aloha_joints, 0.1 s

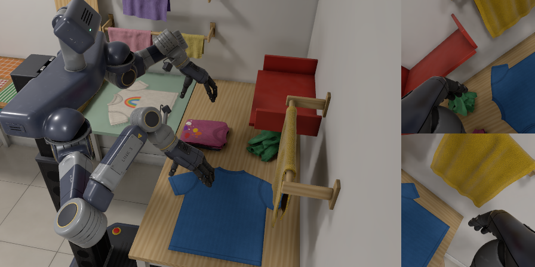R joints 58 95 -60 120 77 -96 59, 431 -194 1175, 0 0 -100, 100 0 0, 96, tips 15 -12 123, 21 106 124, 4 106 125, -13 107 122, -28 104 102. L joints 57 93 -49 126 81 -107 63, 383 190 1189, 0 0 -100, -100 0 0, 96, tips 15 12 123, 21 -106 124, 4 -106 125, -13 -107 122, -28 -104 102. Torso joints 635. Base. Camera 591 -945 1982, -13 75 -64, 99 17 0
[0.988, 1.622, -0.859, 2.204, 1.420, -1.870, 1.102, 1.00, 0.015, 0.012, 0.123, 0.021, -0.106, 0.124, 0.004, -0.106, 0.125, -0.013, -0.107, 0.122, -0.028, -0.104, 0.102, 1.009, 1.656, -1.041, 2.088, 1.336, -1.674, 1.023, 1.00, 0.015, -0.012, 0.123, 0.021, 0.106, 0.124, 0.004, 0.106, 0.125, -0.013, 0.107, 0.122, -0.028, 0.104, 0.102, 0.635, 0.000, 0.000, 0.000]

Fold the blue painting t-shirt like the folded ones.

[0.984, 1.641, -0.842, 2.188, 1.440, -1.877, 1.100, 1.00, 0.015, 0.012, 0.123, 0.021, -0.106, 0.124, 0.004, -0.106, 0.125, -0.013, -0.107, 0.122, -0.028, -0.104, 0.102, 1.008, 1.671, -1.027, 2.077, 1.353, -1.680, 1.018, 1.00, 0.015, -0.012, 0.123, 0.021, 0.106, 0.124, 0.004, 0.106, 0.125, -0.013, 0.107, 0.122, -0.028, 0.104, 0.102, 0.607, 0.000, 0.000, 0.000]
